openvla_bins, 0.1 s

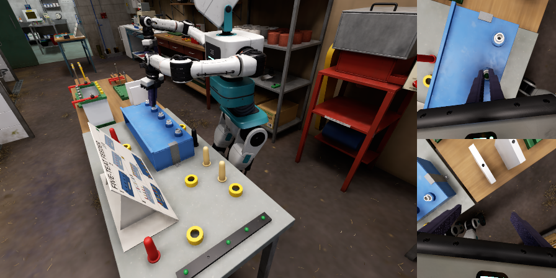R -364 -494 1375, 4 82 57, 17 -57 80, 128. L -321 -204 1173, -18 73 66, 51 -51 69, 13. Base. Camera 643, -4 -82 -57

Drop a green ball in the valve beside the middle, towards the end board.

128 128 128 128 128 128 255 128 128 128 128 128 128 55 128 128 128
